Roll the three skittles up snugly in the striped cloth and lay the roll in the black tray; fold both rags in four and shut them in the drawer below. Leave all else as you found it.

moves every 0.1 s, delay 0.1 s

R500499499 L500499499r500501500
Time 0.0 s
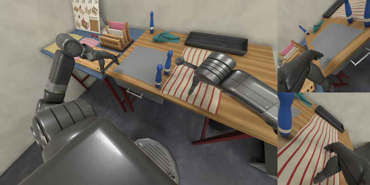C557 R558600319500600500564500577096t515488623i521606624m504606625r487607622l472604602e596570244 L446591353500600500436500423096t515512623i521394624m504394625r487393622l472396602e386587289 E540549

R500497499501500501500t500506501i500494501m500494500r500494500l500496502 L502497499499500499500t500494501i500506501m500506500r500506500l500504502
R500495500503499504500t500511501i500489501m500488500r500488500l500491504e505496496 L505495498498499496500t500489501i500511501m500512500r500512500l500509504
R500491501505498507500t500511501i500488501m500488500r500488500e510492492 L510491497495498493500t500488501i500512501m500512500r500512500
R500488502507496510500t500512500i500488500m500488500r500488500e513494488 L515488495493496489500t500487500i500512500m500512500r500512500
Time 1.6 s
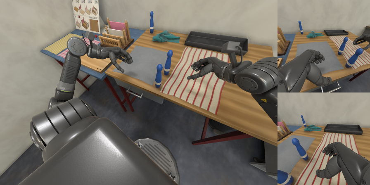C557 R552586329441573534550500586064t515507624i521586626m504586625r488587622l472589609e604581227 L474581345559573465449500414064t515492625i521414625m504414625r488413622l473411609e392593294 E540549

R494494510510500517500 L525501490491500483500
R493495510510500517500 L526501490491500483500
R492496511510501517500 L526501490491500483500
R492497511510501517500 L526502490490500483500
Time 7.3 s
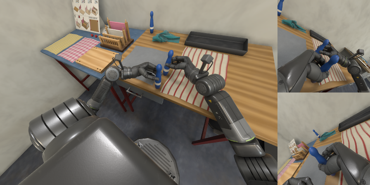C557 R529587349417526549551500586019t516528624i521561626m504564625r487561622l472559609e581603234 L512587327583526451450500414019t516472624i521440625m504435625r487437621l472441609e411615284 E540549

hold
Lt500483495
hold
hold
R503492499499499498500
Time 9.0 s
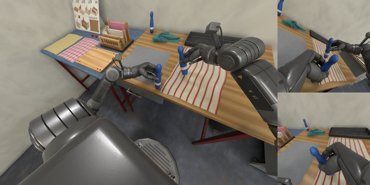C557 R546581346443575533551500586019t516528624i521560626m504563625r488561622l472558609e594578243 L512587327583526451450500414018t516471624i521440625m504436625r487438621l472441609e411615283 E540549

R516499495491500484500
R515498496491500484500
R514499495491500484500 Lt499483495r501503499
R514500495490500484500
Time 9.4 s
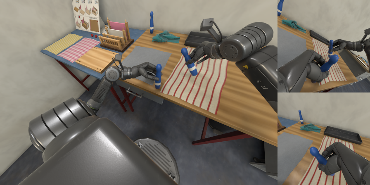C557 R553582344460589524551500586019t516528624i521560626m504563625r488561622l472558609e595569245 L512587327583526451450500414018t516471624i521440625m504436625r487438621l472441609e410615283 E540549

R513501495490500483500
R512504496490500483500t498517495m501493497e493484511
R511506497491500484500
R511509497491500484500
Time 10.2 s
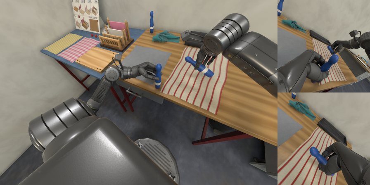C557 R564588341502600499551500586019t515527624i521560626m505563625r488561622l472558609e591556252 L512586327583526451450500414018t516471624i521440625m504436625r488438621l472441609e410615283 E540549

R508519497490500484500
R507517497492499486500
R506515497493500488500
R505511497495500491500e491494506
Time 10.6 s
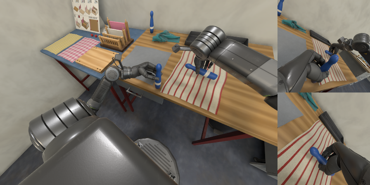C557 R567596340522597487550500586019t515527624i521560626m505563625r488561622l472558609e586555256 L512586327583526451450500413018t516471624i521440625m504436625r488438621l472441609e410615283 E540549

R503507498497500493500e493492505
Re497494502
R500501499
R500499499 Lt498483495
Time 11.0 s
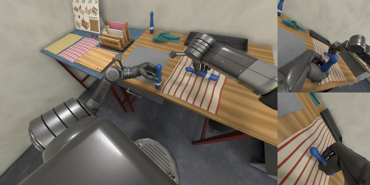C557 R569599339530594483551500586019t515527624i521560626m505563625r488561622l472558609e584553258 L513587327583526451450500413018t516471624i521440625m504436625r488438621l472441609e411615283 E540549

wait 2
R500500499
R500503499499499499500
R500506499
R500508499499498498500
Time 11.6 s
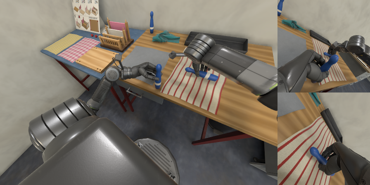C557 R569600339530594482550500587019t515527624i521560626m505563625r488561622l472558609e584553258 L512587327583526451450500414018t515471624i521440625m504436625r488438621l472441609e411615283 E540549

R500508499
R500508499499498498500
R500505499
R500503499
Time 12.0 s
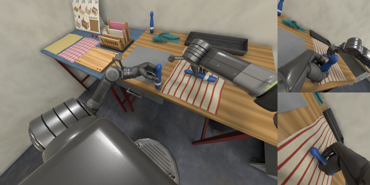C557 R569603339533593482548500588019t515527624i521560626m505563625r488561622l472558609e583554258 L512587327583526451450500414018t515471624i521440625m504436625r488438621l472441609e411615283 E540549

R500501499
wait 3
Rt500509498i500495499m500496499r500499500
Rt501500500i500499500m500499500r500499500
Rt500499500i500501500m500501500r500501500l500501500
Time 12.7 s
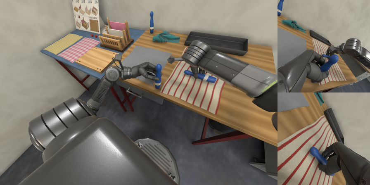C557 R569604339533593482548500588020t516527624i521560626m504563625r488561622l472558609e583555258 L512587327583526451450500414018t515471624i521440625m504436625r488438621l472441609e411615283 E540549

Rt500499500i500502500m500502500r500502500l500502500
Rt499499500i500503500m500503500r500504500l500503500
Rt499498500i500503500m500503500r500504500l500504500
Rt499493499i500511499m500508499r500509500l499512500
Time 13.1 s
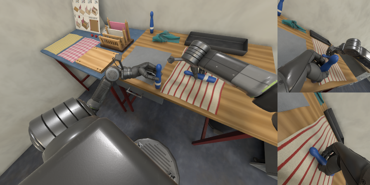C557 R569604339533593482548500588024t516525625i521563626m504566626r488563622l472560609e583555258 L513587327583526451450500414018t515471624i521440625m504436625r488438621l472441609e411615283 E540549

Rt500492500i500512500m500509500r500510500l500515500
Rt500494500r500510500l501513500
Rt500499500i500504500
Rl501503500
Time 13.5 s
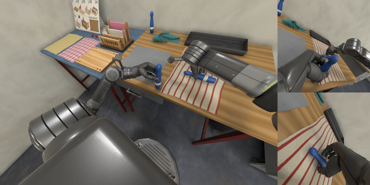C557 R569604339533593482548500588042t515518624i521574626m504575625r488573622l472575609e583555258 L513587327583526451450500414018t515471624i521440625m504436625r488438621l472441609e411615283 E540549

hold
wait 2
R500491499
R500482499 Lt497484496
R501472498501500502500
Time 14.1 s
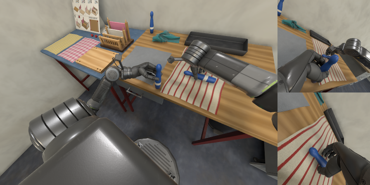C557 R569604339533593482548500588042t515518624i521575626m504575626r488576622l473578609e583555258 L512587327583526451450500414018t515471624i521440625m504436625r488438621l472441609e411615283 E540549

R504467495502500504500
R512466486504501507500
R522467477506501510500
R531471466507502512500
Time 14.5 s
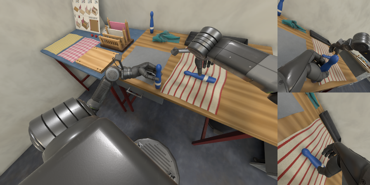C557 R570592338529595484548500588042t515518624i521575626m504575626r488576622l473578609e587549256 L513587327583526451450500414018t515472625i521441625m504436625r488438621l472441609e411615283 E540549

R535475460507502513500e546503454
R536482458507502512500
R535488459506501512500
R532493460505500510500
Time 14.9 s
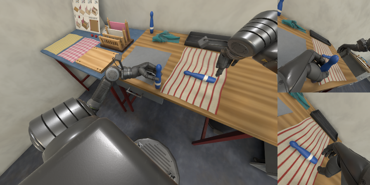C557 R582583325513599493550499586042t515518624i521575626m504575626r488576622l473578609e604549239 L512587327583526451450500414018t515472625i521441625m504436625r488438621l472441609e410615284 E540549

R530495461505500509500
R528497460504500508500
R528497460504500508500
R528497458504500508500 Lt499483495r500502499
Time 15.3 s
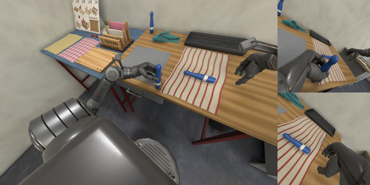C557 R593581310500600500550500586042t515518624i521575626m504575626r488576622l473578609e615553219 L512587328583526451450499414018t515472625i521441625m504436625r488438621l472441609e410615284 E540549

R527498457504500508500
R524498460504500508500
R521499466504500507500
R515499474503500505500
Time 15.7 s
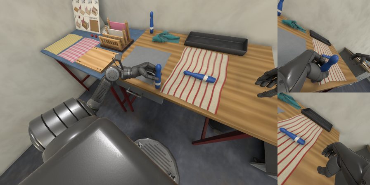C557 R603581295490599506550500586042t515518624i521575626m504575626r488576622l473578609e619555199 L512587328583526451450500414018t515472625i521441625m504436625r487437621l472441609e410615284 E540549

R510499482
R504499491500500501500
hold
hold
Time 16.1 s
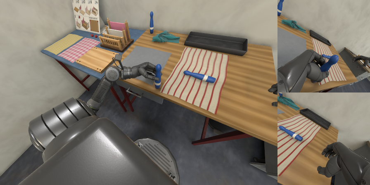C557 R607581287486599509550500586042t515518624i521575626m504575626r488576622l473578609e620556188 L512587328583526451450500414018t515472625i521441625m504436625r487437621l472441609e410615284 E540549

R500499500
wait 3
R500499500
hold
hold
R499499500
hold
hold
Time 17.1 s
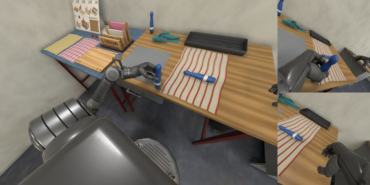C557 R607581288485599508551500586042t515518624i521575626m504575626r488576622l473578609e620556188 L512587328583526451450500414018t515472625i521441625m504436625r487437621l472441609e410615284 E540549

L501493499502500502500
L503485499503500505500
L505480499506501509500i500509497m501507498r500502500l500501500
L508482499507501512500t499494498m500506498r501503499l500502500
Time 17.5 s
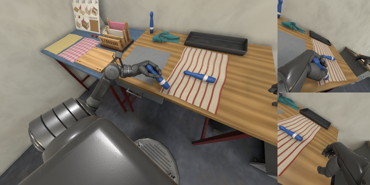C557 R607581288485599508551500586042t515518624i521575626m504575626r488576622l473578609e620556188 L513584328582531452450500414002t515461622i520448623m504440624r487438621l472441609e410614287 E540549

L511487499509501515500t502493497m500502500r500500501l500502500
L514493500510500515500t503493498l500502500
L517496500510501516500t501505503i500498502m500500502r500502501l500504500
L520497501510501516500t500505503i500499502m500501502r500504500
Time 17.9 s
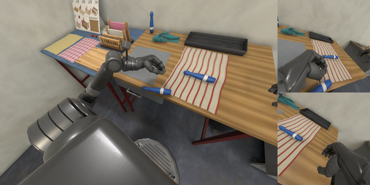C557 R607581288485599508551500586042t515518624i521575626m504575626r488576622l473578609e620556188 L517581328574552456449500414000t515457621i521448623m504443623r488439621l472444609e410605303 E540549

L522497501510501516500t500503503i500501502m500502502r500505500
L522498501510501515500t500498501i500503500m500504500r500504500
L514498500506500510500t500496501i500503500m500505500r500504500
L506498499t501497500m500501500r500505500
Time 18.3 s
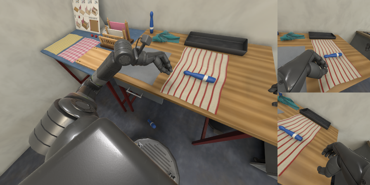C557 R607581288485599508551500586042t515518624i521575626m504575626r488576622l473578609e620556188 L525581328560571463447500415000t515461624i521448625m504446625r488444621l472447609e418596319 E540549

Lt501492497i499505498m500502499
Lt502485494i499509496m500504498
L499499500500500500500t502485494r500501500
Lt501495499i500504499m500501500
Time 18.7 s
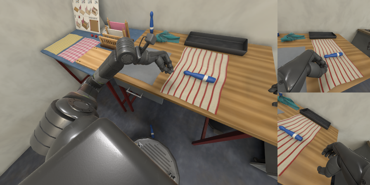C557 R607581287485599508550500586042t515518624i521575626m504575626r488576622l473578609e620556188 L526581328559572464448500415000t514457624i521449625m504449624r488449621l472447609e421594322 E540549

Lt501498499i500503499
Li500503499
Lt501498499
hold
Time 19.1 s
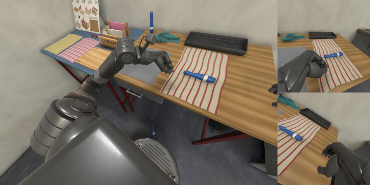C557 R607581288485599508551500586042t515518624i521575626m504575626r488576622l473578609e620556188 L526581328559572464448500415000t514458624i521449626m504449625r488449621l472447609e421594322 E540549

L498499499m500499500
L491499500502501499500t500506500i500494501m500492501r499492501l499493502
L481499502505502498500t500521502i502475503m499476503r499479502l498484502
L466499505508504497500t501527501i500473501m500474501r500469500l500475501
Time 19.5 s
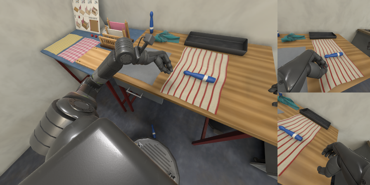C557 R607581288485599508550500586042t515518624i521575626m504575626r488576622l473578609e619556188 L524581329559572464447502415001t514461624i521445626m504444625r487444622l471443610e419594321 E540549

L455500506510505497500t501526500i499475499m500482499l500479500e451496465
L448500506512506496500i498487497m500488498l500486499e455507452
L447501505513506495500i499494498m500492499r500495499l501491498e468520444
L445502505514506495500m500495500e479527440
